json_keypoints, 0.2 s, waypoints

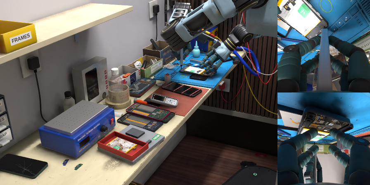R 378 -23 44, 54 46 -70, -66 75 -1, 20, tips 18 -18 131, 19 18 131, -19 18 131, -19 -18 131. L 498 13 86, 14 -10 -98, 52 85 -1, 7, tips 19 13 131, 19 -10 131, -19 -4 129, -19 6 130. Base. Camera -528 1255 645, 66 -62 -42, -70 -71 -5
{"right": {"points": [313.3, -78.3, 128.3, 391.6, -37.5, 44.5, 365.3, -7.6, 44.0], "thumb": [18.5, -18.0, 131.2], "index": [18.6, 18.1, 131.2], "middle": [-18.6, 17.5, 130.9], "ring": [-18.6, -18.1, 131.0]}, "left": {"points": [480.4, 24.7, 204.7, 504.6, 24.4, 86.4, 490.5, 1.5, 86.6], "thumb": [19.0, 13.1, 130.9], "index": [18.6, -10.1, 131.0], "middle": [-18.6, -4.4, 129.3], "ring": [-18.6, 5.7, 130.1]}, "base": [0.0, 0.0, 0.000]}

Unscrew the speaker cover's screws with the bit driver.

{"right": {"points": [315.2, -79.2, 118.0, 394.6, -41.0, 33.2, 363.7, -5.6, 33.2], "thumb": [21.7, -22.5, 133.1], "index": [18.6, 19.4, 131.1], "middle": [-18.6, 17.7, 131.0], "ring": [-18.6, -18.3, 131.1]}, "left": {"points": [485.8, 21.6, 204.7, 492.3, 0.2, 86.4, 472.3, 1.7, 86.7], "thumb": [18.0, -1.6, 124.5], "index": [17.6, 14.8, 117.0], "middle": [-18.6, 14.9, 117.8], "ring": [-18.6, -14.9, 118.3]}, "base": [-0.1, 0.0, 0.000]}
